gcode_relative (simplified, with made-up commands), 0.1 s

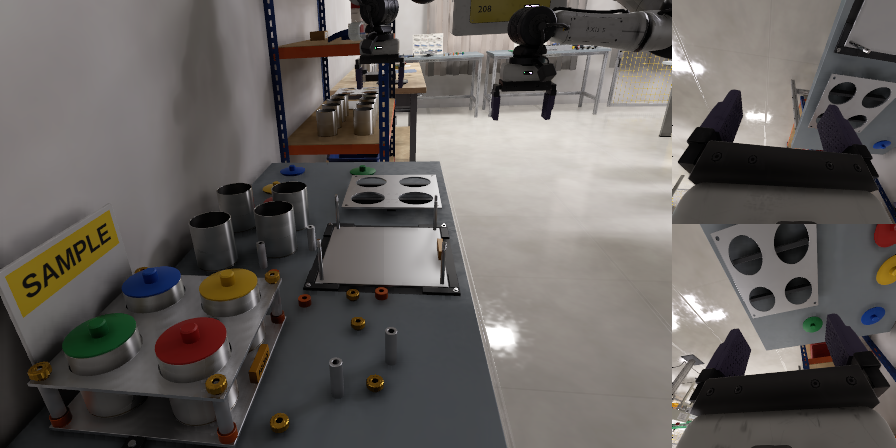R 331 -337 325, 0 0 -100, 0 -100 0, 94. L 478 -17 271, 0 0 -100, 0 -100 0, 94. Base. Camera 1490 -225 471, -89 -19 -42, -19 98 -5

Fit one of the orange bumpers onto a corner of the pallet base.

M100 (base) 10.7 0.9 -1.8
